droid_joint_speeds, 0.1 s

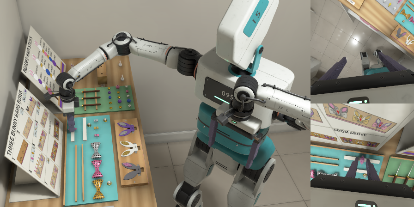R joints 92 80 -110 71 -84 73 31, 402 -612 38, 0 0 -100, -66 -76 0, 30. L joints 134 37 -98 108 129 -97 71, 347 136 358, 0 0 -100, 0 -100 0, 128. Torso joints 363. Base. Camera 1140 437 1235, -60 -47 -65, -64 77 4

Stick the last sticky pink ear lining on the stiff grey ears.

[-0.06, -0.03, -0.01, -0.04, 0.03, -0.07, -0.01, 0.77, 0.00, 0.00, 0.00, 0.00, 0.00, 0.00, 0.00, 0.00, 0.000, 0.000, 0.000, 0.00]
